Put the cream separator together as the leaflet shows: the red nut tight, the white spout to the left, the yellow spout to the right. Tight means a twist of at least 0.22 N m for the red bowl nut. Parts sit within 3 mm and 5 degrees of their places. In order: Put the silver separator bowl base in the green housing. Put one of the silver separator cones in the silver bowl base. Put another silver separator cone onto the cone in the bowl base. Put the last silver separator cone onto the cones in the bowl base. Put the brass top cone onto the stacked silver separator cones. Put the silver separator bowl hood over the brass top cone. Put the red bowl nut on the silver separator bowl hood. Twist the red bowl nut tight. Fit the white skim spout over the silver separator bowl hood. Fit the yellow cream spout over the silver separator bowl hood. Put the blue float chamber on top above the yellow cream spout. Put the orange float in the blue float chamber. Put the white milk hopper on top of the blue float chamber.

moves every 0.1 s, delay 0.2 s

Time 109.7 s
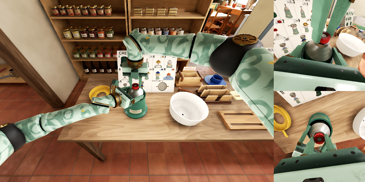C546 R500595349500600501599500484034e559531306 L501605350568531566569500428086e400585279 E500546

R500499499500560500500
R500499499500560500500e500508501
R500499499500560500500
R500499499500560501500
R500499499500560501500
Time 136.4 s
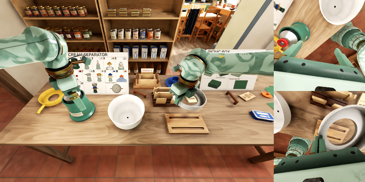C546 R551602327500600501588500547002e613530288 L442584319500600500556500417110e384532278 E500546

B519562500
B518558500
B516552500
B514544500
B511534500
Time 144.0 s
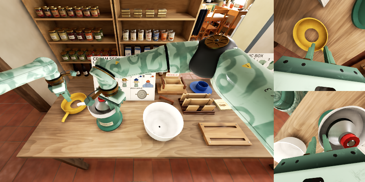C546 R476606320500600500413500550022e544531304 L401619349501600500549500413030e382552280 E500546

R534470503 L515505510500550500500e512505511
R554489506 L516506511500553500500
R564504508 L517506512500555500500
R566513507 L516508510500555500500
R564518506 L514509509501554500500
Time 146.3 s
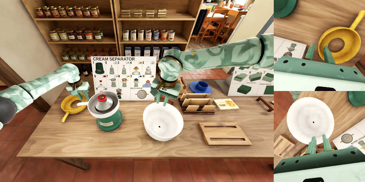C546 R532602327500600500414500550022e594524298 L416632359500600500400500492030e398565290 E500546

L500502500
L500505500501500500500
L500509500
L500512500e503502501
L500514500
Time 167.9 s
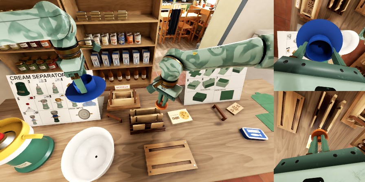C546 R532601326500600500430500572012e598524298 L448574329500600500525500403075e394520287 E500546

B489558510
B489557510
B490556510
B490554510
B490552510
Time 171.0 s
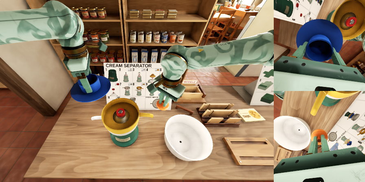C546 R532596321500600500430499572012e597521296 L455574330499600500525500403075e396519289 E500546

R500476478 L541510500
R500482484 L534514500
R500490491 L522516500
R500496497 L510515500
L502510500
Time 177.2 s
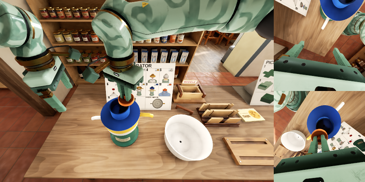C546 R490572310501600499416501554012e562507299 L440571309501600500524500403099e378520271 E500546

R498512500
R501507500
R501503500
hold
hold
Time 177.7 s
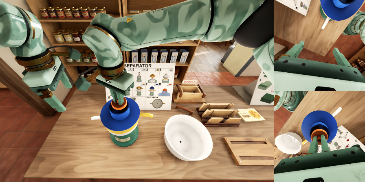C546 R485577310500600500414500551012e556511300 L439571309500600500524500403099e378520271 E500546

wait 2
R499502498
R498505497
R499511498
R499516499
R500519499
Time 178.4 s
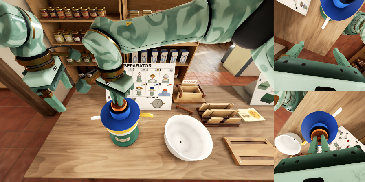C546 R484579310500600500414500552012e555511301 L439571309500600500524500403099e378520271 E500546

R500517499
R500513499
R500508499
hold
hold
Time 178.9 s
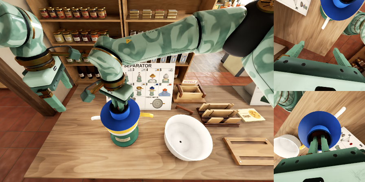C546 R484587309500600500414500551012e554516302 L439571309500600500524500403099e378520271 E500546

R500501499500500499516
hold
hold
hold
R500499500
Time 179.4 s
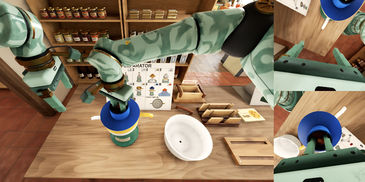C546 R484588309500600500414500552028e554516303 L439571309500600500524500403099e378520271 E500546

R500490500
R502478500
R512469502499504500500
R525469504499509499500
R541482507498513498500
R553498510498516497500
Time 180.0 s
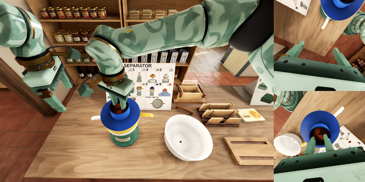C546 R486580310501600500415501553028e557512301 L439571309500600500524500403099e378520271 E500546

R558512510497517497500
R556519510497516497500
R555524509497516497500
R553526509497516497500
R552528508497517497500
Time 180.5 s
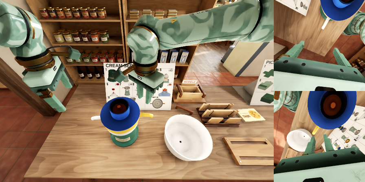C546 R512580314503600495433506574028e578511299 L439571309500600500524500403099e378520271 E500546

R551531508498517497500
R549533507497516498500
R546535506497516498500
R539535505498515498500
R530534502498512499500
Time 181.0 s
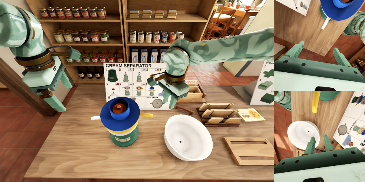C546 R539596319505599488458513590028e599520295 L439571309500600500524500403099e378520271 E500546

R518528499499507499500
R508521498500503499500
R502514498500501500500
R500507499
R500502499
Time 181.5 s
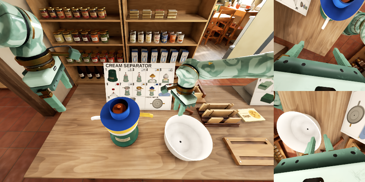C546 R553612319504599484475516596028e606530292 L439571309500600500524500403099e378520271 E500546

hold
hold
hold
R499504500
R498509499
R498515498
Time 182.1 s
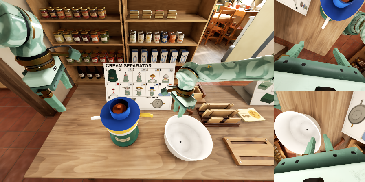C546 R553614319504599484476516596028e607531292 L439571309500600500524500403099e378520271 E500546

R499518497
R500520497
R501518497
R501514497
R501509498
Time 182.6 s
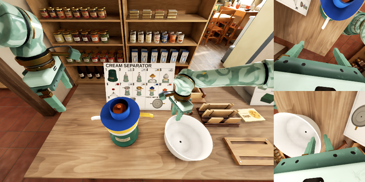C546 R552621318504599484476516596028e605536293 L439571309500600500524500403099e378520271 E500546

hold
hold
hold
hold
R500500500500500500471
hold
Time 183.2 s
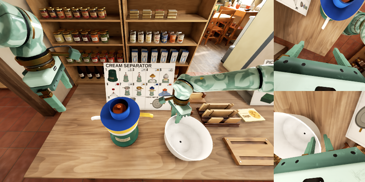C546 R553626318504599484475516596028e605538294 L439571309500600500524500403099e378520271 E500546

hold
hold
R500496499 L498499499
R500487499 L491495498
R499475499 L483491496
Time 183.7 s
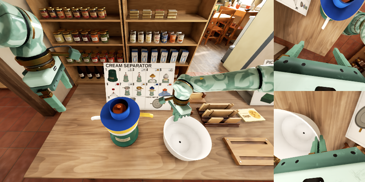C546 R552626318504599485475516596003e605538294 L439571309500600500524500403099e378520271 E500546

R495461495 L480490495
R490451492e501470495 L482491495
R483446487e495467497 L489494497
R477445483
R472445482
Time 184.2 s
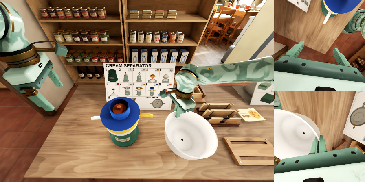C546 R550611316504599485475515596003e607530292 L432567308500600500524500403099e374521265 E500546

R470446483
R468447485
R466447488500501500500
R465447494500507500500
R464450499500514500500
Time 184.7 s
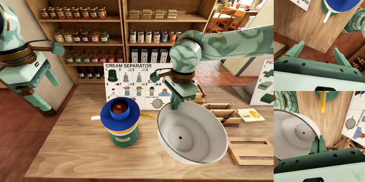C546 R536583308504599485476516596003e600514291 L431567308500600500524500403099e374521264 E500546

R465455505499522500500
R467460510500527500500
R468464516500530500500
R468469521500531500500
R468477528500531500500
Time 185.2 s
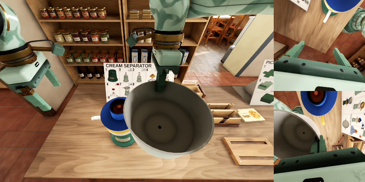C546 R518558309499599484506516599003e586503292 L431567308500600500524500403099e374521264 E500546

R470488531501530500500
R477506527500528500500
R485520519500524501500
R493524510500517501500
R498520504500510500500
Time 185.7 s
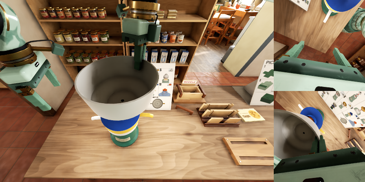C546 R503549322492599487554516583003e570501295 L431567308500600500524500403099e374521264 E500546

R500514500500504500500 L500499499
R501508499
hold
R501500500
hold
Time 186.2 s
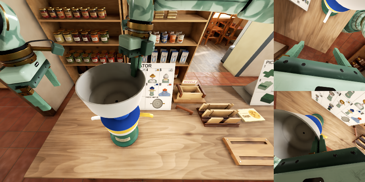C546 R500559326489599489571515569003e570506298 L431567308500600500524500403099e374521264 E500546

hold
R500499499500500501500
R501499498502500499500
R502499496505500497500
R501500495505500497500
R499501496504500497500
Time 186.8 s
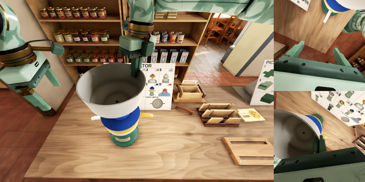C546 R500559326489599490571515569003e570505298 L431567308500600500524500403099e374521264 E500546

R499502498
R499503498
R499502498
R499501498
R499501499
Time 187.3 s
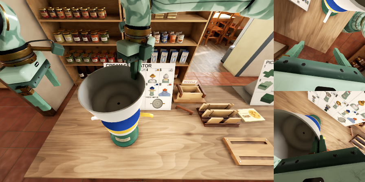C546 R500560324495600497572506570003e570504297 L431567308500600500524500403099e374521264 E500546

R499503499
R500503500499500501500
R502503501498500503500
R503503501497500504500
R503504501497500503500
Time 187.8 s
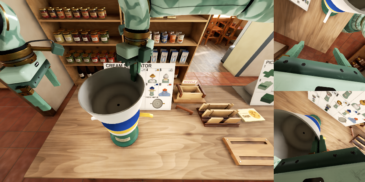C546 R500562324495600497572506570003e569505297 L431567308500600500524500403099e374521264 E500546

R502503501497500503500
R501503501
R501503500498500502500
hold
hold
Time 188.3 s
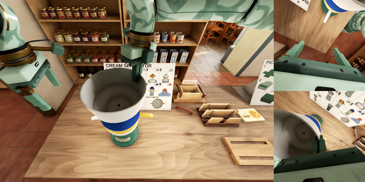C546 R501564325490599492571513569003e572508299 L431567308500600500524500403099e374521264 E500546

hold
R500499499
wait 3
R500500500500500500519
hold
hold
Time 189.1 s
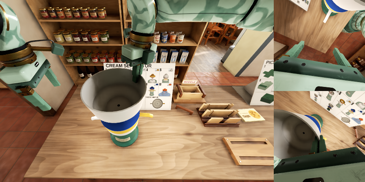C546 R501565325489599491571514569003e573508299 L431567308500600500524500403099e374521264 E500546

hold
R500498499
R501491500
R503480501
R508468502
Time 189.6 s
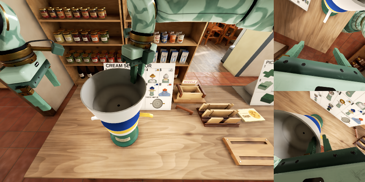C546 R501564325489599491571514569022e573508299 L431567308500600500524500403099e374521264 E500546

R514459502
R527459502
R540463502
R546470501
R545477500
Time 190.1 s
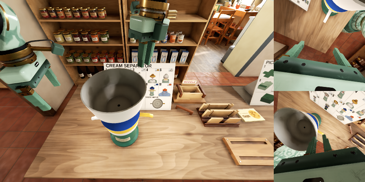C546 R510546327488599491571514569022e576500294 L431567308500600500524500403099e374521264 E500546

R538485500
R528490499
R516495499
hold
R501500500
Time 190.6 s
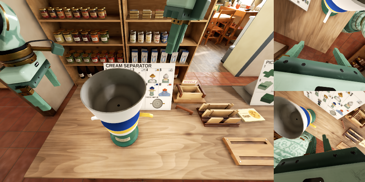C546 R528537327488599491571515569022e590496286 L431567308500600500524500403099e374521264 E500546

hold
hold
hold
hold
hold
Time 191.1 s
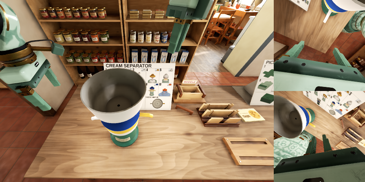C546 R530537327489599491571514569022e590496286 L431567308500600500524500403099e374521264 E500546

hold
hold
hold
hold
hold
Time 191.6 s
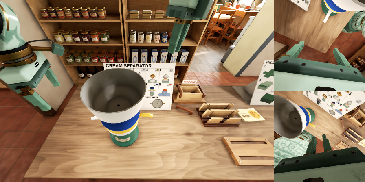C546 R530537327489599491571514569022e590496286 L431567308500600500524500403099e374521264 E500546

done
